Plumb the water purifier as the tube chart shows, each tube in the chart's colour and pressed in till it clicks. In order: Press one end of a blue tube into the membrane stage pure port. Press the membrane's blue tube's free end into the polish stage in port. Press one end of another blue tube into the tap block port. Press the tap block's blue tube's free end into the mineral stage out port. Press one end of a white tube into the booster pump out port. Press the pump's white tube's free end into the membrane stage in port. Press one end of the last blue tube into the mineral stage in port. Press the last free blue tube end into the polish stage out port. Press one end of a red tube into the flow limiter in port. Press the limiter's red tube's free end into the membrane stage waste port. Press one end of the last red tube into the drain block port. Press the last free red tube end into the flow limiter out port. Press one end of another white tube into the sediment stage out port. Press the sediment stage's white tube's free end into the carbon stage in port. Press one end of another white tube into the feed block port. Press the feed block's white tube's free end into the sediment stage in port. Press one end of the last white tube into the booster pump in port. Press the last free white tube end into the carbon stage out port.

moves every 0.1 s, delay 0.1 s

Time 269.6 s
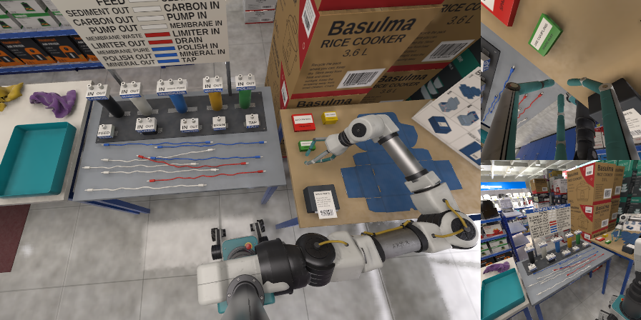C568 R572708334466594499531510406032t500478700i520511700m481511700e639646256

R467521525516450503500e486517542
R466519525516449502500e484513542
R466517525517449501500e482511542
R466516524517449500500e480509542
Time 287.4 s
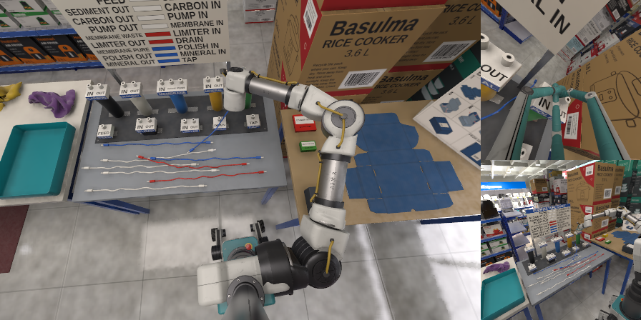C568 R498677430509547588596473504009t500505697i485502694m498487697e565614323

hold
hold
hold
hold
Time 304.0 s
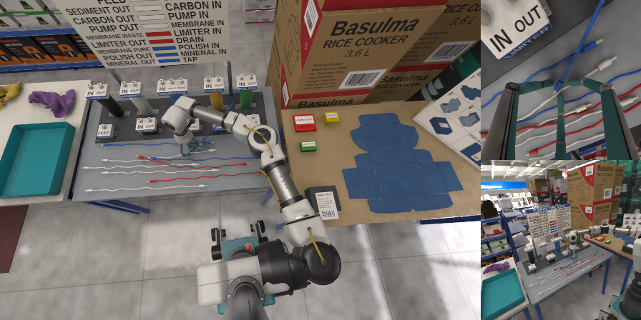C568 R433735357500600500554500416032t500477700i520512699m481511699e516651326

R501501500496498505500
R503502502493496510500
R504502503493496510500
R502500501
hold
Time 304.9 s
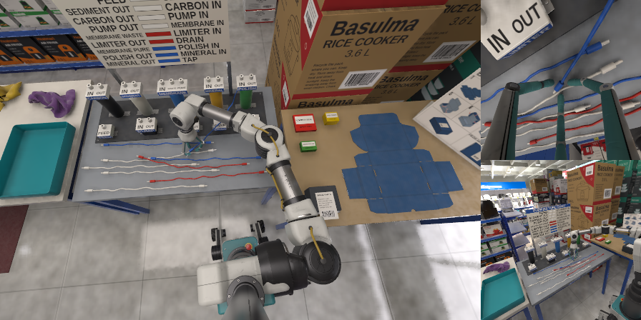C568 R433736357490599493558500418032t500477700i520512699m481511699e522655327

Rt500505500i496498500m504498500
hold
Rt500505500i496498500m504498500
Rt500505500i496497500m504498500
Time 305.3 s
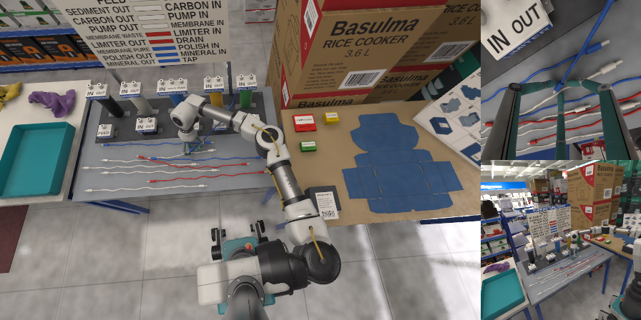C568 R433736357490599493558500418024t500482700i516510699m484509699e522655328

Rt500505500m504498500
Rt500505500i496497500m504497500
Rt500501500i501500500m504497500
Rt500502499i499499499m501499499
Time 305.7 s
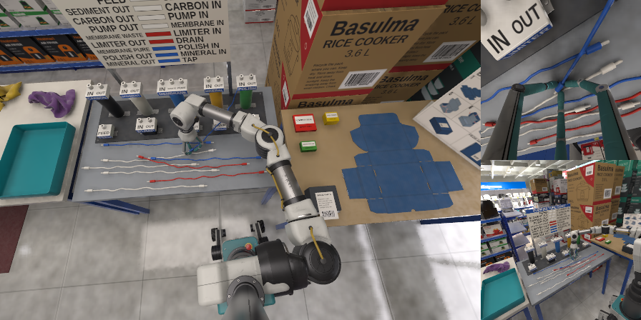C568 R433736357490599493558500418016t500486700i514508700m488507700e522655328

Rt500509496i490494496m509495496
Rt500517494i480488492m517490492
Rt500520492i476485489m522486489
Rt500514495i489489495m514489494
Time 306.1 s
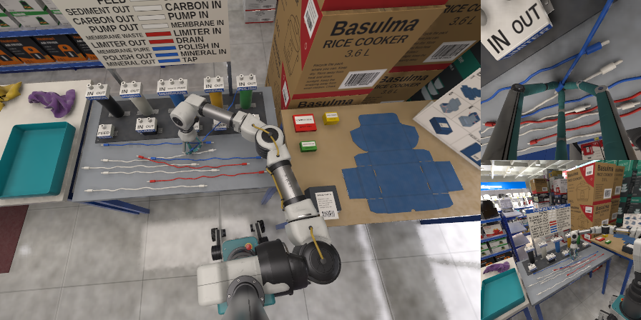C568 R433735357490599493558500418009t500488699i505508697m491508698e522655328

Rt500514495i501490499m512488494
Rm512487494
Rt500514495i501489499
hold
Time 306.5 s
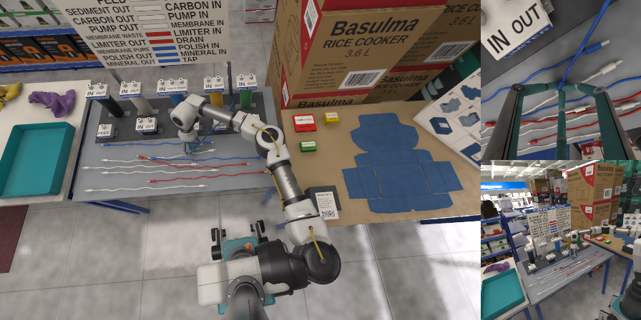C568 R433735357490599493558500418007t500488698i505507697m493507698e522655328

Ri498489497m509487494
hold
Rt500512496i497492497m506490496
Rt500504499i498497499m502498499
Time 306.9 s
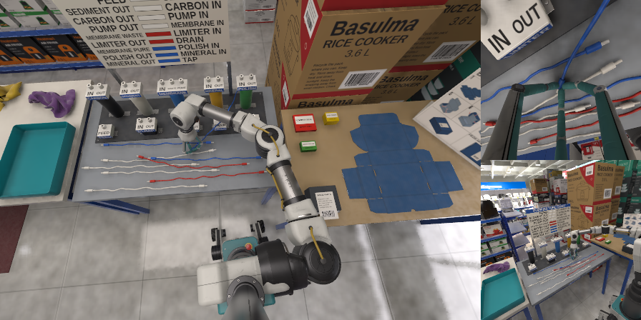C568 R433735358490599493558500418005t500490698i508505698m494505697e522654328

Rt500499501i499501500m499502501
Rt500498501i500501500m498502501
Rt500497500i501501500m497502501
Rt500497500i502501500m496502501
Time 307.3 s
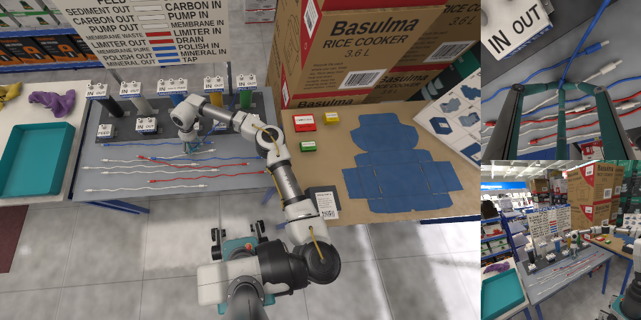C568 R433735358490599493558500418008t500488699i507507698m493507698e522654328

R499500499t500494500i506503500m493504500
Rt500492501i512504501m490504501
hold
Ri506502501m495501501
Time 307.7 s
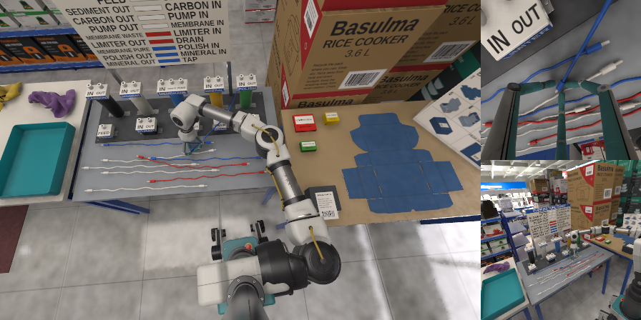C568 R433736358490599493558500418026t500480699i516510698m484511699e522655328

R499498498
R500489498
R499478497m499500500
R494469491
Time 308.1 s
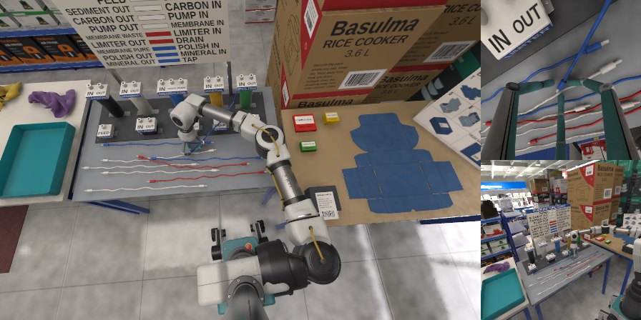C568 R433734357490599493558500418031t500478699i519512699m482511699e522654327

R487466482
R484472478
R486479481
R491488487
